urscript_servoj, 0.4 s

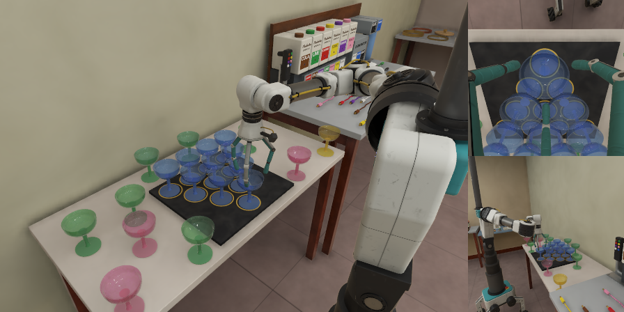R joints 56 70 -64 136 75 -92 17, 421 -289 142, 0 0 -100, 71 71 0, 98, tips 0 -56 199, 48 28 200, -48 28 200. Torso joints 344. Base. Camera 76 495 771, 38 -74 -55, -89 -46 0
servoj([0.9822, 1.2266, -1.1256, 2.3678, 1.3134, -1.6079, 0.3044])
rq_move(111)
set_thumb([0.000, -0.056, 0.199])
set_index([0.048, 0.028, 0.200])
set_middle([-0.048, 0.028, 0.200])
set_torso([0.344])
set_base([0.000, 0.000, 0.0000])

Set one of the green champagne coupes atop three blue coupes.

servoj([1.0619, 0.9916, -1.1294, 2.3712, 1.3386, -1.7585, 0.5059])
set_index([0.049, 0.028, 0.200])
